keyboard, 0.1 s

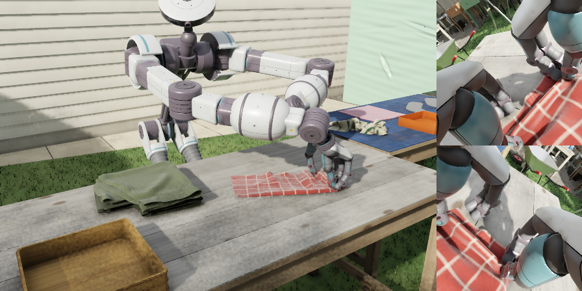R 378 557 1186, 0 100 -1, 91 1 41, 0, tips 22 57 152, 30 74 153, 6 59 152. L 370 560 1315, 4 100 0, -99 4 15, 40, tips 22 -29 153, 30 -89 154, 6 -90 155. Base. Camera 1383, -1 33 94, 100 2 0

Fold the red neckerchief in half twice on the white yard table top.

L> a1 f1 s1
